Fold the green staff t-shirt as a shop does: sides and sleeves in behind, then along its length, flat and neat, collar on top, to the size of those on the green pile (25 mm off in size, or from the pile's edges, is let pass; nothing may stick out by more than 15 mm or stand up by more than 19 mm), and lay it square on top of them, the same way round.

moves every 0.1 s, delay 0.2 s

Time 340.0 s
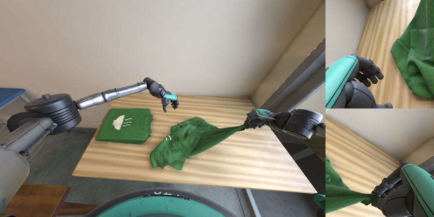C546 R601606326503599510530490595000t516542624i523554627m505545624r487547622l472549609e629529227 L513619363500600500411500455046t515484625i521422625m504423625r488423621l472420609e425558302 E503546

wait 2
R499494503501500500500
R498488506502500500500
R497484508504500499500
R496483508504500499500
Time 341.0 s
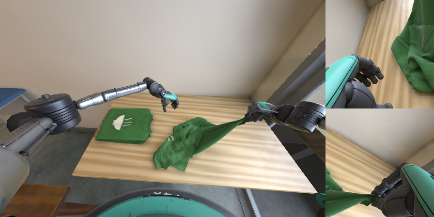C546 R599596331505598517529482594000t516542624i523554627m505545624r487547622l472549609e629529227 L512619363500600500411500455046t515484625i521422625m504423625r488423621l472420609e425558302 E503546

R494475512506499498500
R493474512506499498500
R493473513506499498500
R493472513507499498500
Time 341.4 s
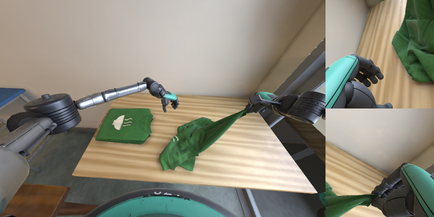C546 R597586336508597525528474592000t516542624i523554627m505545624r487547622l472549609e629530228 L512619363500600500411500455046t515484625i521422625m504423625r488423621l472420609e425558302 E503546

R493472513507499498500
R493472513507499498500
R493472514507499499500
R492472513507498499500
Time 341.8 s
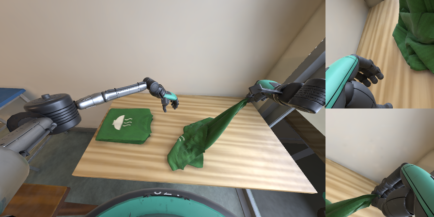C546 R594575342510594534526465590000t516542624i523554627m505545624r487547622l472549609e629532231 L512619363500600500411500455046t515484625i521422625m504423625r488423621l472420609e425558302 E503546

R492472513507498498500
R492472513507499498500
R492473512507499498500
R491473512507499498500
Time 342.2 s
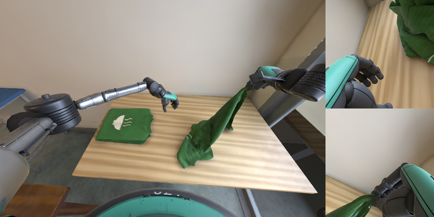C546 R591564348511590543523456587000t516542624i523554627m505545624r487547622l472549609e629534235 L512619363500600500411500455046t515484625i521422625m504423625r488423621l472420609e425558302 E503546

R491474512507499499500
R491474512506498499500
R491476511506498499500
R491477510506499498500
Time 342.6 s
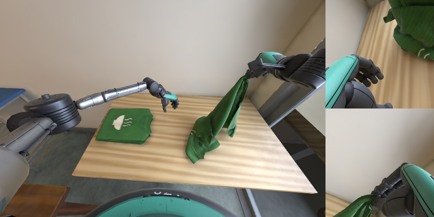C546 R587553353512585551520447583000t516542624i523554627m505545624r487547622l472549609e628537240 L512619363500600500411500455046t515484625i521422625m504423625r488423621l472420609e425558302 E503546

R492478509506499498500e499500511
R492479509506498499500e498500510
R493480508506498499500
R492483508505499499500
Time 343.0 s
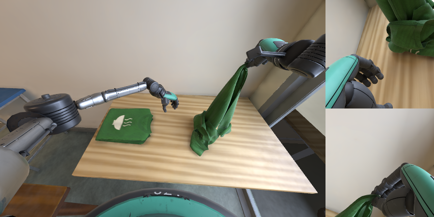C546 R584543357513580558517440578000t516542624i523554627m505545624r487547622l472549609e628538245 L512619363500600500411500455046t515484625i521422625m504423625r488423621l472420609e425558302 E503546

R493483507505499499500
R493485506504499500500
R495486505504499500500
R496489504503499499500
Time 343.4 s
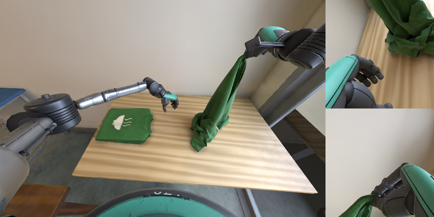C546 R581537360513576563515435575000t516542624i523554627m505545624r487547622l472549609e626539249 L512618363500600500411500455046t515484625i521422625m504423625r488423621l472420609e425558302 E503546

R497493502
R498497501501500500500
hold
hold
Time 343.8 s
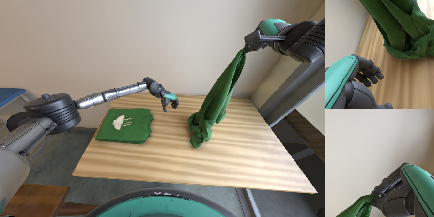C546 R580533362513574566514433573000t516542624i523554627m505545624r487547622l472549609e626540251 L512618363500600500411500455046t515484625i521422625m504423625r488423621l472420609e425558302 E503546

R500500499
hold
R500500499
R499500499
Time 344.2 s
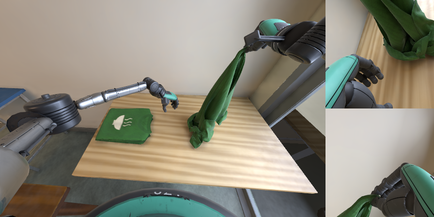C546 R580534362513574566514433573000t516542624i523554627m505545624r487547622l472549609e626540251 L512618363500600500411500455046t515484625i521422625m504423625r488423621l472420609e425558302 E503546

hold
hold
hold
hold
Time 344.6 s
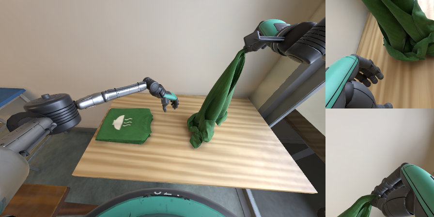C546 R580534362513574566514433573000t516542624i523554627m505545624r487547622l472549609e626540251 L512618363500600500411500455046t515484625i521422625m504423625r488423621l472420609e425558302 E503546

hold
hold
hold
hold
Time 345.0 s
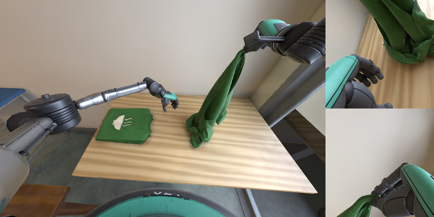C546 R580534362513574566514433573000t516542624i523554627m505545624r487547622l472549609e626540251 L512618363500600500411500455046t515484625i521422625m504423625r488423621l472420609e425558302 E503546

hold
hold
hold
hold
hold
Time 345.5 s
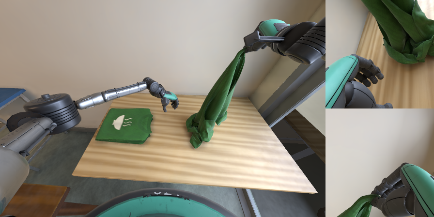C546 R580534362513574566514433573000t516542624i523554627m505545624r487547622l472549609e626540251 L512618363500600500411500455046t515484625i521422625m504423625r488423621l472420609e425558302 E503546

hold
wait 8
R497499501 L497500500 B500499499
R494499502 L494500501500499500500 B499497498
R492500503500499500500 L492500502 B498494497
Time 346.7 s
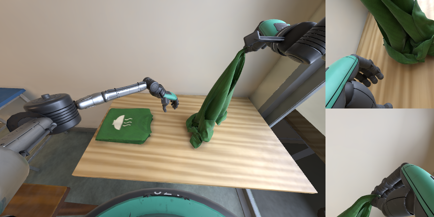C546 R579534362513574566514433573000t516542624i523554627m505545624r487547622l472549609e626540252 L512618363500600500411500455046t515484625i521422625m504423625r488423621l472420609e424558302 E503546

R490500504 L490499502500499500500 B498493496
R488499504500499500500 L488499502 B498491495
R485499506500499500500 L484500503500499500500 B497490494
R482499508500498500500 L481500504499498500500 B496488493
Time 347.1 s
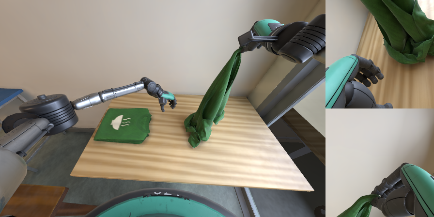C546 R575534364512574566514433573000t516542624i523554627m505545624r487547622l472549609e624542256 L508618364500600500411500454046t515484625i521422625m504423625r488423621l472420609e422558301 E503546

R480499508 L479499504 B496487492
R478499508501498500500 L478499504500498500500 B496485491
R477500508e489503520 L477500504 B495485491
R477500509500498500500 L477500505500498500500 B495484490
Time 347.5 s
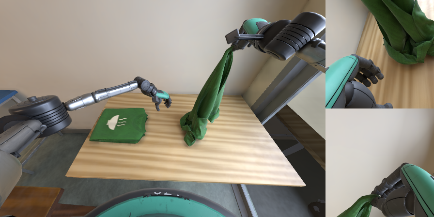C546 R567534367511574566512433573000t516542624i523554627m505545624r487547622l472549609e620544264 L500618366500600500412500452046t515484625i521422625m504423625r488423621l472420609e417558299 E503546

R475499509500498500500 L475499505 B495484490
R474499509500498500500 L474500505500498500500 B495483490
R475499509500498501500 L475500505500498500500e487496495 B495484491
R475499508500498501500 L475500504500498501500 B495484491
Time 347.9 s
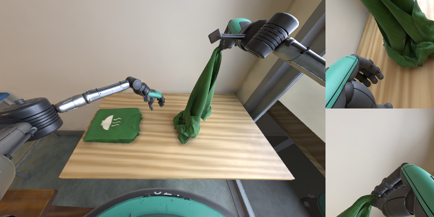C546 R557534371509574566510433574000t516542624i523554627m505545624r487547622l472549609e615546273 L490619368501600500414500450046t515484625i521422625m504423625r488423621l472420609e411558296 E503546

R476500508500498500500 L476499503 B496485491
R477499507 L477499503500498500500 B496485491
R479499506501498500500 L478499503 B496486491
R480500506e488499512 L481500503500498500500 B496487492
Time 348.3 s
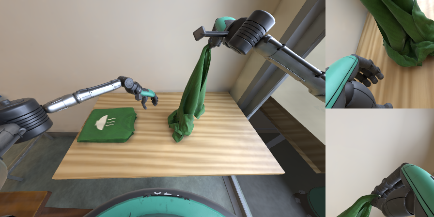C546 R547534374507575566508433574000t516542624i523554627m505545624r487547622l472549609e608547280 L480618370500600500415500447046t515484625i521422625m504423625r488423621l472420609e406556294 E503546

R483500505 L483500502 B497489493
R485499504500499500500 L485500502500499500500 B497491495
R487499504 L487500502 B497492495
R489499503500499500500 L490500501 B498494496
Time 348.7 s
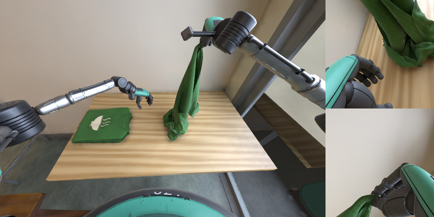C546 R540534377506574567507433574000t516542624i523554627m505545624r487547622l472549609e603547285 L473618371500600500416500446046t515484625i521422625m504423625r488423621l472420609e403556292 E503546

R493499501 L494499500 B499496497
L496499500500499500500
R494500501500499500500 L494500500 B500499499
R492499501 L492500499500499500500 B501498498
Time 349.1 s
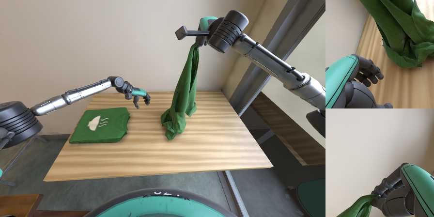C546 R537534377505574567506433574000t516542624i523554627m505545624r487547622l472549609e601547286 L470618371500600500416500445046t515484625i521422625m504423625r488423621l472420609e402556291 E503546

R489499501500499500500 L490500498500499500500 B501496496
R488499501500499500500 L488500497500498500500 B501494494
R485500500500498500500 L485499496 B501493491
R481499500500497500500 L481499495500498500500 B502491489
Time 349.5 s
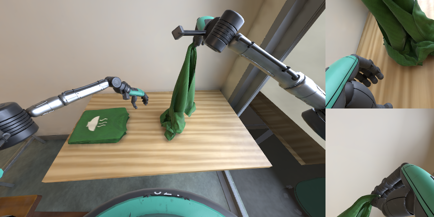C546 R533534378505574567505433574000t516542624i523554627m505545624r487547622l472549609e600547288 L466618371500600500417500444046t515484625i521422625m504423625r488423621l472420609e401556289 E503546

R476499500500497500500 L477499494500497500500 B503490487
R472500500500497500500e485497510 L473500493500497500500 B503488485
R470500500500497500500 L470500492500497500500 B503487483
R468499499501496501500 L468500491500496500500 B503486482
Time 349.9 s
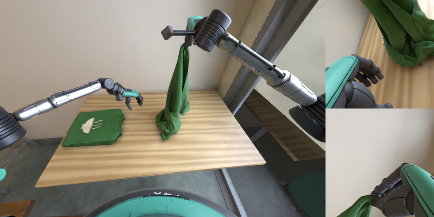C546 R523534378502575567502433575000t516542624i523554627m505545624r487547622l472549609e594547292 L457618369500600500420500441046t515484625i521422625m504423625r488423621l472420609e395555284 E503546

R466500498500496501500 L467500489500496500500 B503485481
R464499498500496500500 L465499488500496500500e483491483 B503484480
R462499497500496500500 L464500487499496500500 B504483480
R462499497501495500500e476496510 L463499487500496500500 B504483479
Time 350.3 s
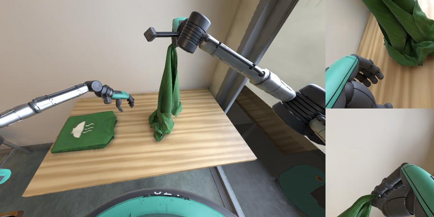C546 R509534378498575567498433575000t516542624i523554627m505545624r487547622l472549609e584547297 L443619364500600500423500436046t515484625i521422625m504423625r488423621l472420609e387553277 E503546

R461499497501495500500e476495509 L463500487500496500500 B504483479
R462499496500496500500e475496508 L463499486500496501500 B504484478
R462499494500496501500e475497507 L465499485500496500500 B504484479
R463499494500496501500 L466499485499496500500 B504484480
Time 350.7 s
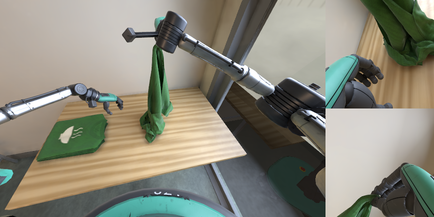C546 R493534376495574567493433574000t516542624i523554627m505545624r487547622l472549609e574546301 L428619359500600500427500432046t515484625i521422625m504423625r488423621l472420609e381549268 E503546

R464500494500496500500 L467500486499496500500 B503484481
R467500494500496500500 L469499486500496500500 B503485482
R470499494500496500500 L472500486500496500500 B503486483
R473498494501496500500 L474499487500497500500 B503488484
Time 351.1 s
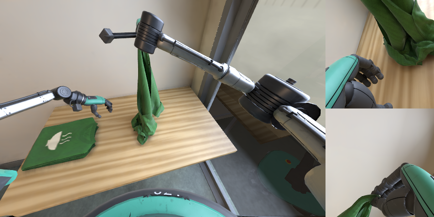C546 R478534374491575566489433574000t516542624i523554627m505545624r487547622l472549609e564545303 L414619353500600500431500428046t515484625i521422625m504423625r488423621l472420609e377545260 E503546

R475499495501497500500 L477500489500498500500 B503489486
R478500496500498501500e486496501 L480500490500498500500 B502491488
R482499495500498501500 L483500491500498500500 B502492490
R487499496 L487499493500498500500 B501494492
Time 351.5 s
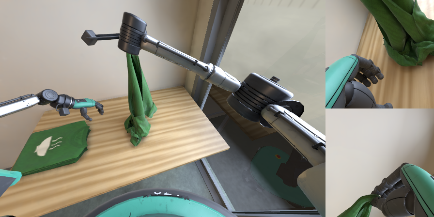C546 R468534372488574566487433573000t516542624i523554627m505545624r487547622l472549609e556544303 L405619349500600500434500425046t515484625i521422625m504423625r488423621l472420609e375542254 E503546

R490499497500499500500 L491499495 B501495494
R494500498 L495500497
hold
hold
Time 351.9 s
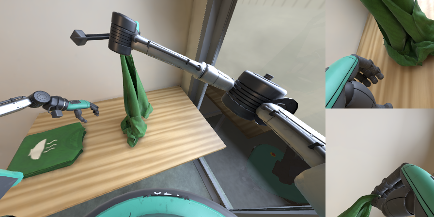C546 R464534371487574565486433573000t516542624i523554627m505545624r487547622l472549609e553543303 L401618347500600500435500424046t515484625i521422625m504423625r488423621l472420609e374541252 E503546

hold
hold
hold
hold
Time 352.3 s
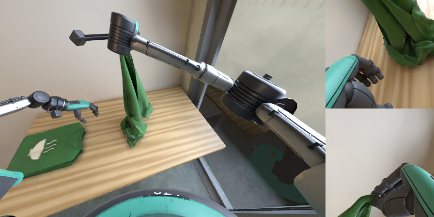C546 R464534371487574565485433573000t516542624i523554627m505545624r487547622l472549609e554543303 L401619347500600500435500424046t515484625i521422625m504423625r488423621l472420609e374541252 E503546

hold
hold
hold
hold
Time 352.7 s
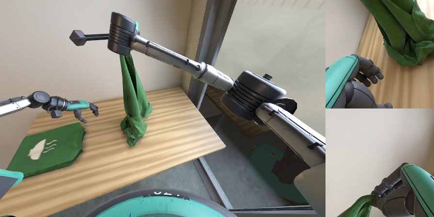C546 R464534371487574565486433573000t516542624i523554627m505545624r487547622l472549609e553543303 L401619347500600500435500424046t515484625i521422625m504423625r488423621l472420609e374541252 E503546

hold
hold
hold
hold
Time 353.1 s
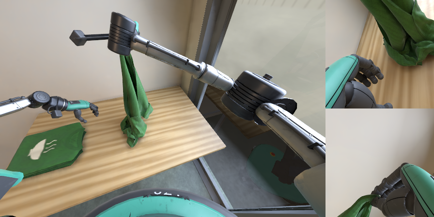C546 R464534371487574565486433573000t516542624i523554627m505545624r487547622l472549609e553543303 L401618347500600500435500424046t515484625i521422625m504423625r488423621l472420609e374541252 E503546

hold
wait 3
R501499500 L501500500
R503499500 L503500501 B500501502
R506499500500501500500 L506500503500501500500 B500502505
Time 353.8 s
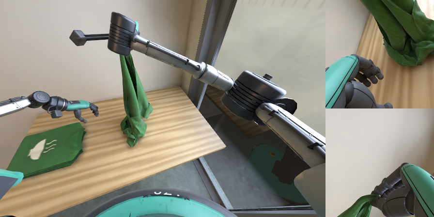C546 R464534371487574565486433573000t516542624i523554627m505545624r487547622l472549609e553543303 L401619347500600500435500424046t515484625i521422625m504423625r488423621l472420609e374541252 E503546

R509500501500502500500 L508499505500502500500 B500502507
R511500502500502500500 L509499506500502500500 B500503509
R515499502500502500500 L513500507500502500500 B500504511
R518499502500502500500 L516500508500503500500 B500504513
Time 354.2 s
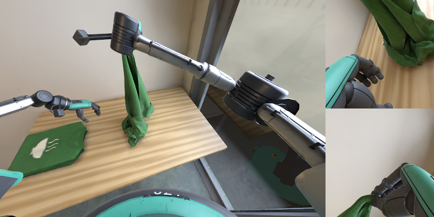C546 R467534372488574566487433573000t516542624i523554627m505545624r487547622l472549609e556543303 L404619348500600500434500425046t515484625i521422625m504423625r488423621l472420609e375542254 E503546

R519499502500503500500 L518500509500503500500 B500504515
R522499502500504500500 L520499510500503500500 B500505517
R525499502500504500500 L522499511500504500500 B500507519
R526500502500504500500e519500498 L523500512500504500500 B500507520
